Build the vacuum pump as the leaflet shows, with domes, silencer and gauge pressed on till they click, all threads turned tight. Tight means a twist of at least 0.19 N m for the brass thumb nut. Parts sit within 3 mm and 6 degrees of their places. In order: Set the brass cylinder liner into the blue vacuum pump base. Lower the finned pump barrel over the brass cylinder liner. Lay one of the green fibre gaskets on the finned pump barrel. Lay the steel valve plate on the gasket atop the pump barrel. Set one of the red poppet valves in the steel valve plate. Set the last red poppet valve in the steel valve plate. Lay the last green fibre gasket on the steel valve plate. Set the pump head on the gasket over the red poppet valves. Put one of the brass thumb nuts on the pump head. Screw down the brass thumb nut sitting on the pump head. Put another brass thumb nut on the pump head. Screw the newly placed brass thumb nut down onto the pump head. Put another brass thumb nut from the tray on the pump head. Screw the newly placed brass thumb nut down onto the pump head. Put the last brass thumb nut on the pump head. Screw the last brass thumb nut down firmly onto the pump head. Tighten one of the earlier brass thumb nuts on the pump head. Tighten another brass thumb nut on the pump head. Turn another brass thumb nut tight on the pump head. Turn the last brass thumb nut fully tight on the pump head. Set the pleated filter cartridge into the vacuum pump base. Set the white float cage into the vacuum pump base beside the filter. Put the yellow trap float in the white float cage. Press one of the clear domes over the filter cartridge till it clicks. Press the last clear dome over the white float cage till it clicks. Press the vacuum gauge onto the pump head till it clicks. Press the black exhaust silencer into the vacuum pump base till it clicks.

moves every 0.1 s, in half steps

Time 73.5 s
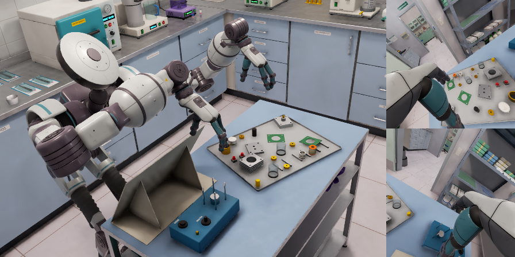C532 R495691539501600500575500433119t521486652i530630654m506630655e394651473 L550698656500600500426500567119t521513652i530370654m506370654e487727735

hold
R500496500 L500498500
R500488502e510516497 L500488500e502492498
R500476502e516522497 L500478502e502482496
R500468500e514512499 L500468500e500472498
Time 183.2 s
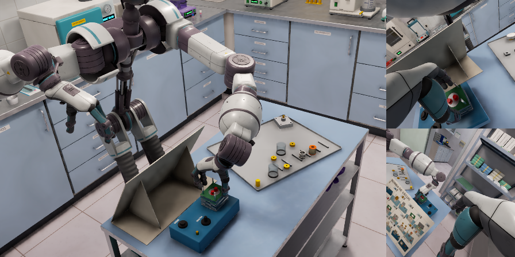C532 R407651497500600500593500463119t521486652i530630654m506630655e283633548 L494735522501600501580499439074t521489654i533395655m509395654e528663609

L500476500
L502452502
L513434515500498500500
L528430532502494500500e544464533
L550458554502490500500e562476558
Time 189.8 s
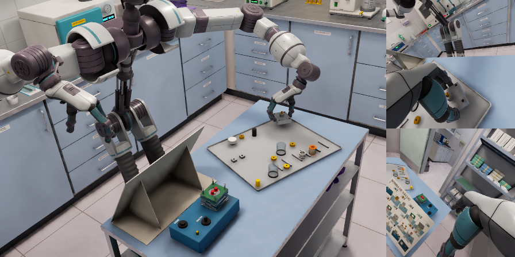C532 R407651497500600500593500463119t521486652i530630654m506630655e283633547 L581750665500600500598500518062t522484653i533402654m509402654e555655753

L448470410500516502500e523504451
L446478408500516502500e524508444
L446476408500514500500e524510440
L444478410500514500500e524510436
L442478410500516502500e523512431
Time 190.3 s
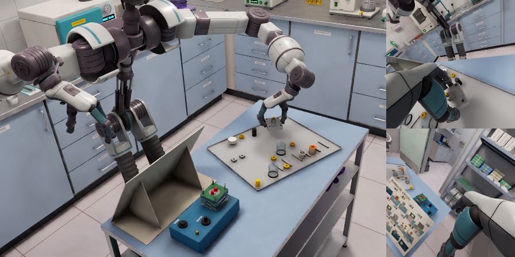C532 R407651497500600500593500463119t521486652i530630654m506630655e283633547 L567744641500600501600500503062t522484653i533402654m509402654e562657737

L444476408498516502500e521510427
L444478408498514500500e519510423
L446478410500514500500e518510417
L446476410500516500500e514510413
L446476408498516502500t501475496i499512499e512506409
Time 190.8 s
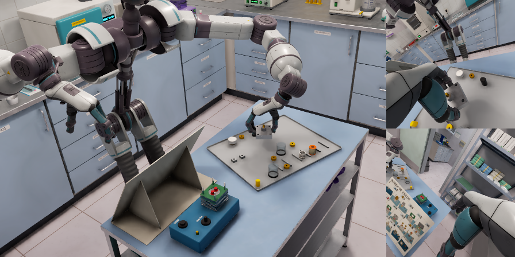C532 R407651497500600500593500463119t521486652i530630654m506630655e283633547 L552738616500600501599500489062t522484653i533402654m509402654e567659715

L444478408498514502500e508504406
L444478410500514500500e505504404
L444474410500516500500e501502402
L444476410498516500500e497502400
L446478408498514500500e493500397
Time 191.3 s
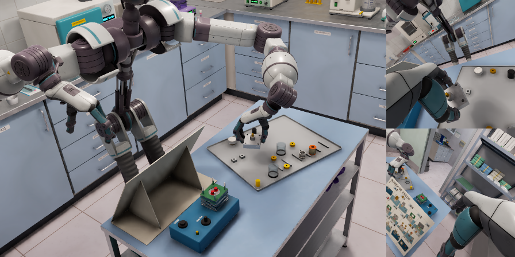C532 R407651497500600500593500463119t521486652i530630654m506630655e283633547 L537732591500600500597500474062t522484653i533402654m509402654e568660689

L446478410498514500500e487498395
L444476410500516500500e481498394
L444476408498516500500e475496394
L444478410498514500500e471494394
L446476410498514500500e467490396
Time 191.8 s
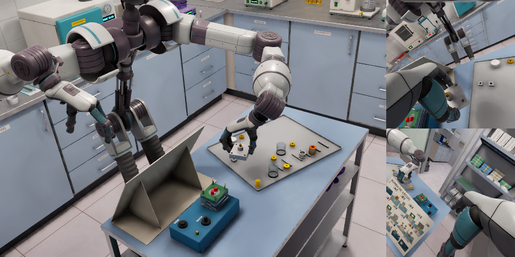C532 R407651497500600500593500463119t521486652i530630654m506630655e283633547 L522726566499600500592501461062t522484653i533402654m509402654e563660660

L446476410500514500500e459492395
L444478410500516498500e453492395
L444482408498516498500e447490396
L444486408498514500500e441490398
L444486408498514500500e433488399
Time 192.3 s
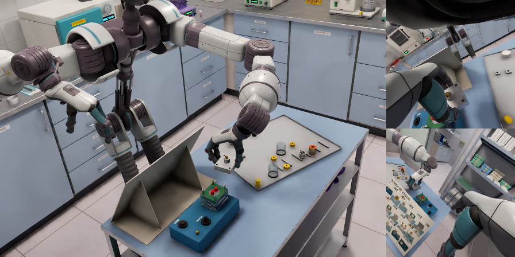C532 R407651497500600500593500463119t521486652i530630654m506630655e283633547 L507721541499600500586501448062t522484653i533402654m509402654e549657631

L446494412498514500500t500475496e426492403
L449500420498514498500e426496411
L462504437498512498500e439498432
L475508458e455500455
L489508481498502500500e479500479
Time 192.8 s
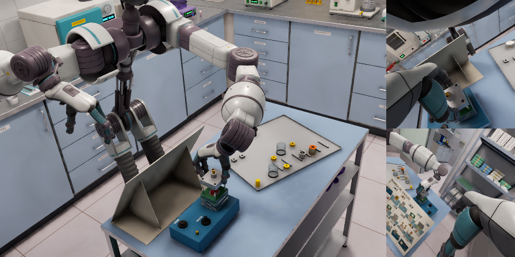C532 R407651496500600500593500463119t521486652i530630654m506630655e283633547 L495722522499600501579501439062t521484653i533402654m509402654e531657610

L498506496
hold
L500500500
hold
hold
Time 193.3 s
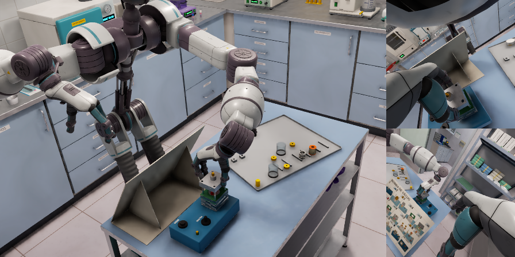C532 R407651497500600500593500463119t521486652i530630654m506630655e283633547 L495723522499600500579501439062t521484653i533402654m509402654e530657609

hold
L502498502
hold
L502502502500500498500
L500506502
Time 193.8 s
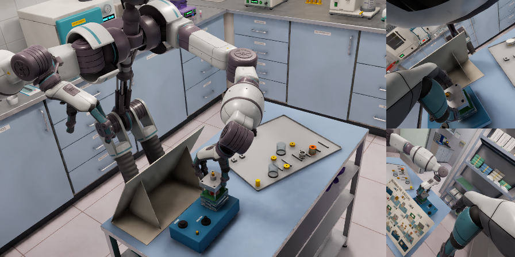C532 R407651497500600500593500463119t521486652i530630654m506630655e283633547 L495723522500600500579500439062t521484653i533402654m509402654e531657610

L500508502
L500508502
L500508502
L500510500
L500510500
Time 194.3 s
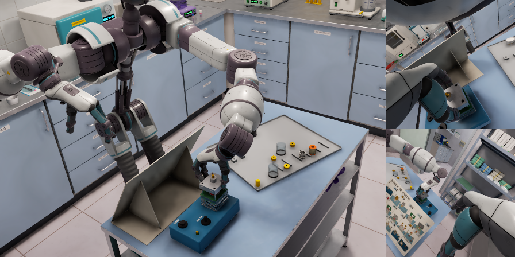C532 R407651497500600500593500463119t521486652i530630654m506630655e283633547 L495726522500600500579500439062t521484653i533402654m509402654e530659610

L500510500
L500508500
L500508502
L500510502
L500510500
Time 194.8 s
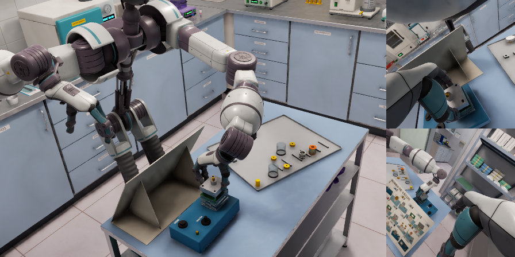C532 R407651497500600500593500463119t521486652i530630654m506630655e283633547 L495729522500600500579500439062t521484653i533402654m509402654e530660610

L500512500
L500498500
hold
hold
hold
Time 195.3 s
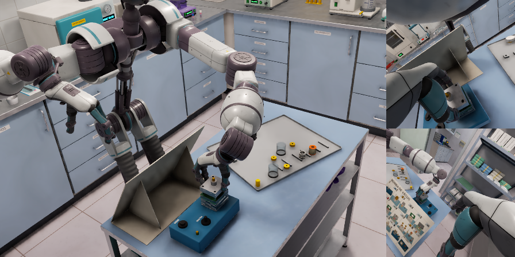C532 R407651497500600500593500463119t521486652i530630654m506630655e283633547 L495729522500600500579500439062t521485653i533402655m509402654e530661610

hold
hold
hold
L500500502498500500500
L498500502496500500500
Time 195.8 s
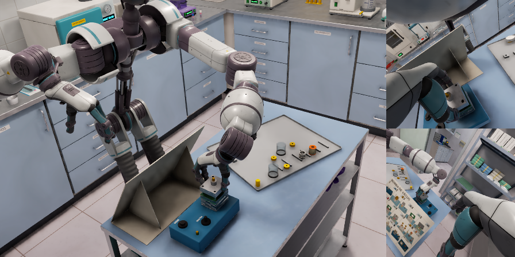C532 R407651497501600500593500463119t521486652i530630654m506630655e283633547 L495729522500600499579499439062t520485653i533402655m509402654e530661610

L498502502t502474496m500512498
L500506500
L500508500
L500510500
L500510500
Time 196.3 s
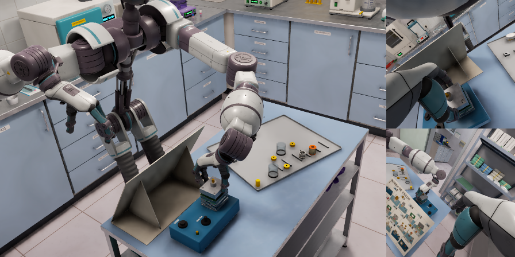C532 R407651497500600500593500463119t521486652i530630654m506630655e283633547 L495731522500600498579499439062t521484653i533402655m509402654e530662611

L500508500
L500508500
L500508500
L500506500
hold
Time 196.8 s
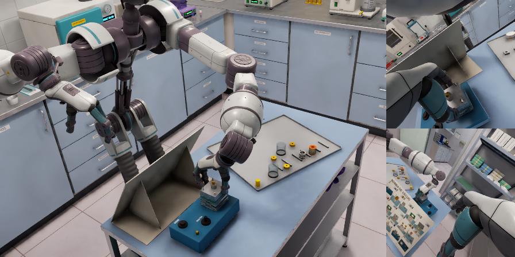C532 R407651497500600500593500463119t521486652i530630654m506630655e283633547 L495733522500600498579499439062t521484653i533402655m509402654e530663610

hold
L500498500
hold
Lt503474496
hold
L500502500t502482498i500508499m500509498
Lt500495500i500502500m500503500
L500504500t499500500i500499500m500499500
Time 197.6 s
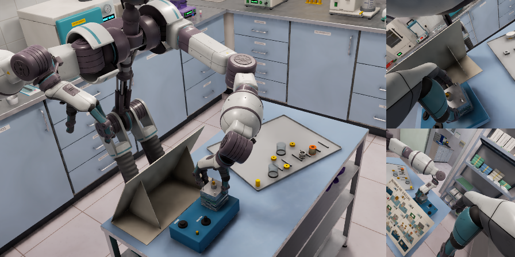C532 R407651497501600500593500463119t521486652i530630654m506630655e283633547 L495733522500600498579499439064t521486653i533401655m509401655e530663610

Lt499500500
L500504500500498500500t499500500i500499500m500499500
Lt500501500i500499500m500499500
L500496500t500503500i500497500m500497500
L500474500t500506500i500493500m500493500
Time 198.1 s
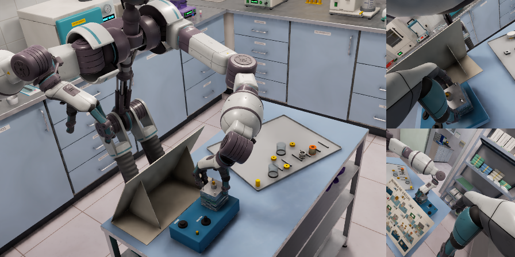C532 R407651497500600500593500463119t521486652i530630654m506630655e283633547 L495733522500600498580499440069t520488653i533398655m509398655e530664611

L500456500500502498500t501504500i500495500m500494500
L500450500t501502500i500497500m500497500
L500460500500500500500t501499500e506476500
L500478500
hold
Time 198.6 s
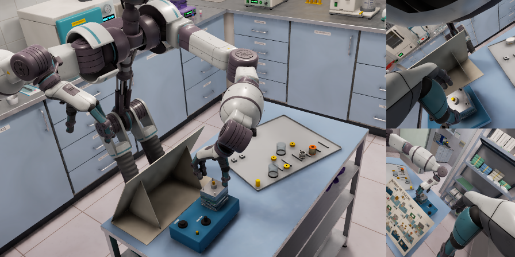C532 R407651497501600500593500463119t521486652i530630654m506630655e283632548 L495723522501600498579498439076t521491653i533394655m509394655e531658611

hold
hold
Li500499500
Lt500503501i499495501m499508498
Lt500510501i495487501m498531485
Lt500518499i492481499m498545463
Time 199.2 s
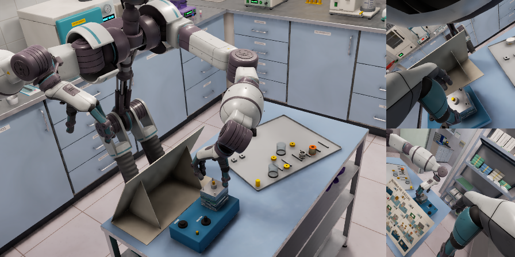C532 R407651497500600500593500463119t521486652i530630654m506630655e283632548 L495723522501600498579498439077t521494654i532388656m508406651e531658611

Lt500519498i490483497m500540446
Lm501521456
Lt500507499
Lm501501492
hold
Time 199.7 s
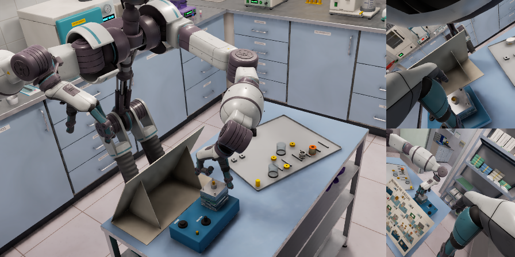C532 R407651497500600500593500463119t521486652i530630654m506630655e283632547 L495723522501600498579498439084t521513652i522371653m508446594e531658611

hold
hold
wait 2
L504476504500498500500t500493502i499507502
L509456511500494500500t500490502i499511502
L526464530500482500500t500487501i499513501
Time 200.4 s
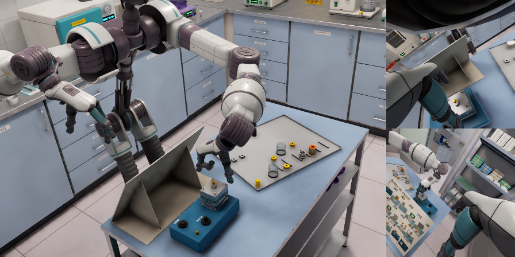C532 R407651497501600500593500463119t521486652i530630654m506630655e283632548 L496718523501600498581498441077t521509653i521377654m509446593e534656612

L541492549500470502500t500488500i500512500e563502569
L554510558500464502500t500489500i500511500e572510585
L558514560500462502500t500490500i500510500e568514591
L556520560502462502500t500489500i500511500e562520594
L554516558500462502500t500489500i500511500e556516594
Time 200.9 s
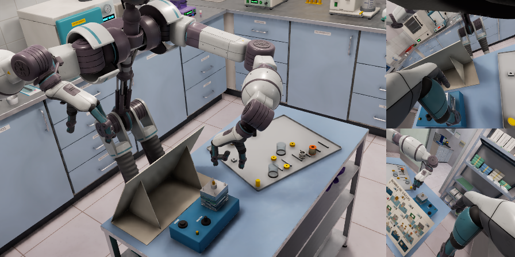C532 R407651497501600500593500463119t521486652i530630654m506630655e283633548 L511720539501600499596498473047t521489653i521398655m509446593e551658634

L550518558500462502500t500489500i500511500e550516596
L552516558500462502500t500490500i501511500e543512597
L554518560500462502500t500491500i501511500e539512597
L556518560500462502500t500491500i501506500e535510599
L554520558500462502500t500491500i500505500e529508598
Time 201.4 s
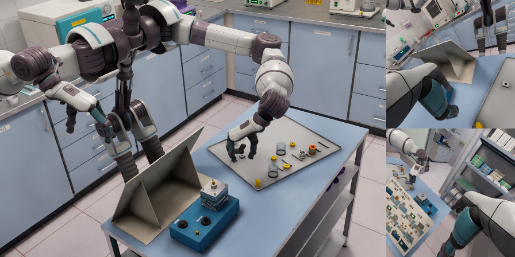C532 R407651497501600500593500463119t521486652i530630654m506630655e283633548 L525725555501600499600499509025t521474653i522412655m509446593e563662661

L554516558500464502500t500498499i500505499e523506598
L552516558500464502500t501482496i503522495m500500497e519504598
L552518558500462500500t500499500i500501500m499500500e517504597
L552520558500462500500t500499501i499496501m500500501e512502595
L554518560500462502500e508500595
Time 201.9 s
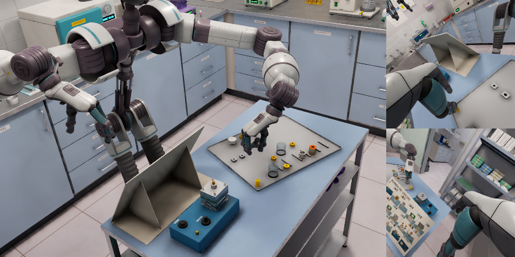C532 R407651497501600500593499463119t521486652i530630654m506630655e283633548 L539730571501600499590500543016t521468653i523417654m508446593e568663687

L554514558500464502500e504496592
L552520560500464500500e500498590
L554518558500462500500e498496588
L554516558500462500500e494492586
L552518558500462500500e492492584
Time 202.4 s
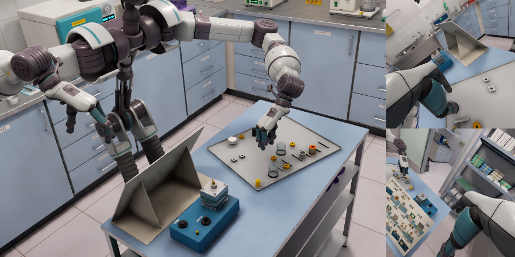C532 R407651497501600500593500463119t521486652i530630654m506630655e283633548 L554735587500600500570500572017t521468653i523416654m509446593e567662711

L554516556498462500500e489490579
L552520560500464500500e487492577
L554516558500464500500e485488573
L552520558500462500500
L552518558500462500500
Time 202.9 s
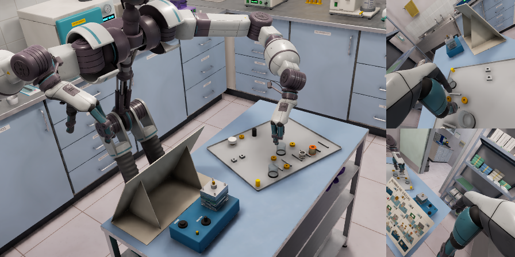C532 R407651497501600500593500463119t521486652i530630654m506630655e283633548 L568739602500600500540500592017t521468653i523416654m509446593e564659731

L554518560500462500500
L554518558500462498500
L554518558500462498500
L552524558500464500500e480486551
L549536551500466500500e483490539
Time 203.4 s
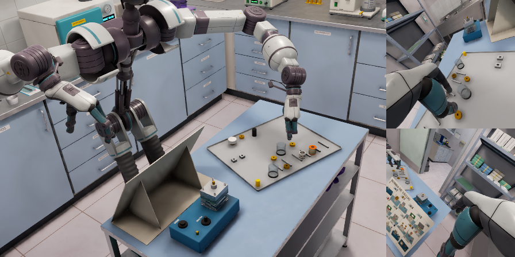C532 R407651497501600500593500463119t521486652i530630654m506630655e283633548 L583745618500600500506500600017t521468653i523416654m509446593e558656747

L541548543500472498500e488498525
L524552526500484498500
L509544511
L502524502500498498500
hold
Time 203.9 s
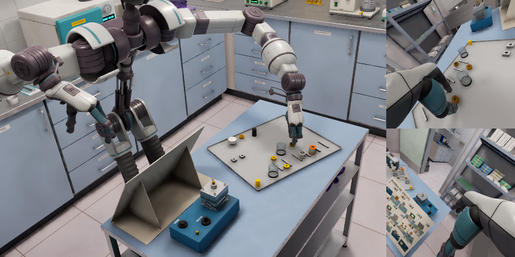C532 R407651497500600500593500463119t521486652i530630654m506630655e283633548 L587755623501600500495500600017t521468653i523416654m509446593e557658749

hold
hold
L500514498500500502500
L500528496
L498532498
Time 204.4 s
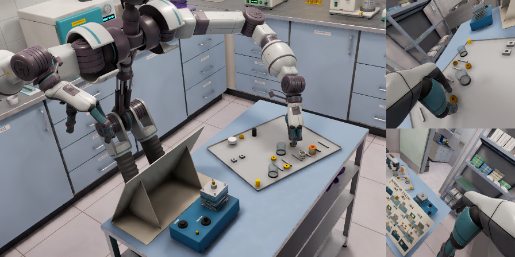C532 R407651497500600500593500463119t521486652i530630654m506630655e283633547 L587759623500600500495500600017t521468653i523416654m509446593e557659748

L500524500
L500514500
L500504500
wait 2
Lt500498500
Lt500495500i500503500
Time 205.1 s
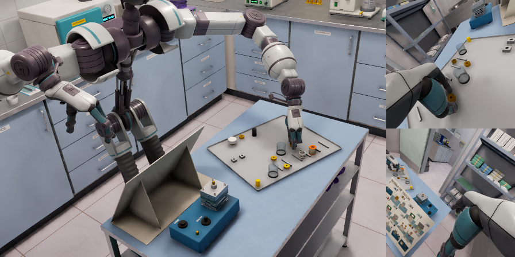C532 R407651497500600500593500463119t521486652i530630654m506630655e283633547 L587762623500600500495500600017t521468653i523416654m509446593e557660747

Lt500495500
Lt500495500i500504500
Lt500496500i501504500
Lt500496500
Lt500496500i501504500
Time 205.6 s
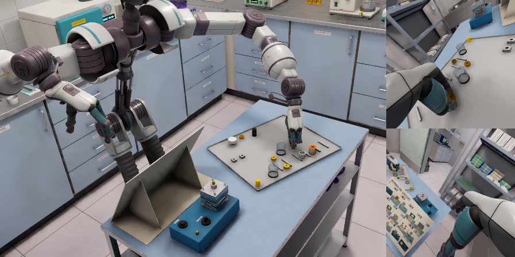C532 R407651497500600500593500463119t521486652i530630654m506630655e283633547 L587762623500600500495500600008t522462653i524420655m509446593e557660747

Lt500498499i500501499m500500499
Lt500495498i500505498m500500497
Lt501491497i501508498m500501496
Lt501492498m500501496
Lm500500496
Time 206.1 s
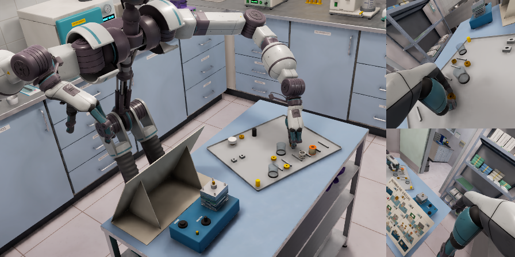C532 R407651497500600500593500463119t521486652i530630654m506630655e283633547 L587762623500600500495500600006t522460653i524421654m509446590e557660747

Lt501492498i501508498m500500496
Lm500500496
Lm500500496
hold
Lm500500496
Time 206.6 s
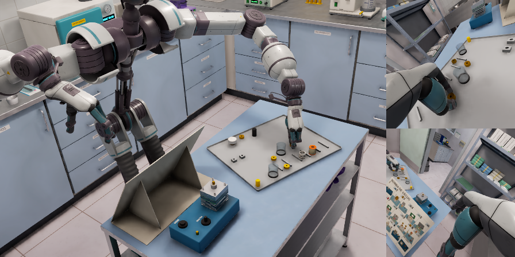C532 R407651497500600500593500463119t521486652i530630654m506630655e283633547 L587762623500600500495500600006t522460653i524421654m509446584e557660747

hold
Lm500500497
L500496500m500499498
L500474500
L496450496
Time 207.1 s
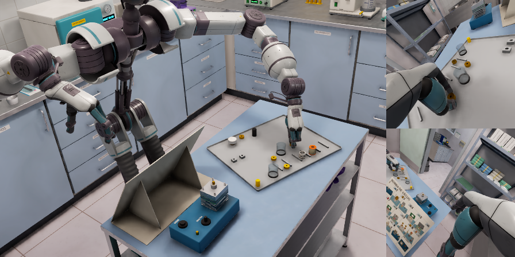C532 R407651497500600500593500463119t521486652i530630654m506630655e283633547 L587760623500600500495500600006t522460653i524421654m509445579e557660748

L485428483
L470422464e506474496
L452436441e514484477
L437456424e519498459
L430472417e522508447
